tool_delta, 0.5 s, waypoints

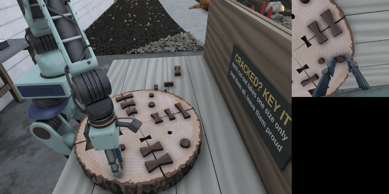R -127 486 331, 2 100 -1, 9 -1 -100, 38. Base. Camera 574, -5 59 80, 100 8 0

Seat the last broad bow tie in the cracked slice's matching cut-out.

R521462464500499501540 B500500500
